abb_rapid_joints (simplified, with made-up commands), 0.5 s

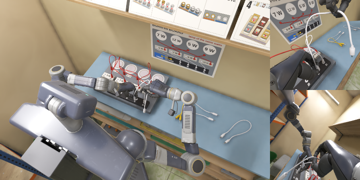R joints 65 62 -64 100 133 -76 -58, 398 -112 263, 0 67 -75, 0 75 67, 0, tips 18 39 106, 19 51 108, 6 45 63, -11 43 56, -22 42 51. L joints 39 74 -92 120 46 -60 69, 414 -11 121, -4 -32 -95, -92 39 -9, 1, tips 14 -37 124, 24 -58 127, 6 -49 123, -10 -42 56, -22 -42 51. Torso joints 525. Base. Camera -112 -419 1202, 44 33 -83, 47 -88 -9
T_ROB_R: MoveAbsJ [64.5,62.0,-64.4,100.3,132.8,-75.7,-57.9], v10, fine, tool0;
T_ROB_R: g_MoveTo 0.0;
T_ROB_R: Set_thumb [18.2,39.0,106.1];
T_ROB_R: Set_index [19.3,50.5,107.8];
T_ROB_R: Set_middle [6.2,45.4,63.0];
T_ROB_R: Set_ring [-10.5,43.1,55.8];
T_ROB_R: Set_little [-22.1,42.1,50.8];
T_ROB_L: MoveAbsJ [39.4,74.4,-91.9,120.1,46.2,-60.4,69.1], v10, fine, tool0;
T_ROB_L: g_MoveTo 0.8;
T_ROB_L: Set_thumb [13.9,-37.5,124.0];
T_ROB_L: Set_index [24.5,-57.8,126.5];
T_ROB_L: Set_middle [6.3,-48.7,123.2];
T_ROB_L: Set_ring [-10.4,-42.2,56.0];
T_ROB_L: Set_little [-21.9,-41.8,50.6];
Set_torso [524.9];
Set_base [0.0,0.0,0.0];

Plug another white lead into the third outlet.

T_ROB_R: MoveAbsJ [64.3,61.5,-64.5,100.6,132.6,-75.2,-57.8], v10, fine, tool0;
T_ROB_R: g_MoveTo 0.4;
T_ROB_R: Set_thumb [18.9,46.3,102.4];
T_ROB_R: Set_index [21.1,43.4,103.2];
T_ROB_R: Set_middle [6.2,45.5,63.0];
T_ROB_R: Set_ring [-10.7,43.3,55.5];
T_ROB_R: Set_little [-21.7,42.1,50.7];
T_ROB_L: MoveAbsJ [40.1,72.2,-93.9,114.6,45.4,-56.2,64.7], v80, fine, tool0;
T_ROB_L: g_MoveTo 0.0;
T_ROB_L: Set_thumb [16.8,-48.9,120.1];
T_ROB_L: Set_index [22.1,-47.7,123.2];
T_ROB_L: Set_middle [6.1,-47.1,122.5];
T_ROB_L: Set_ring [-10.2,-42.3,56.0];
T_ROB_L: Set_little [-21.4,-41.5,50.8];
Set_base [0.0,0.1,0.0];
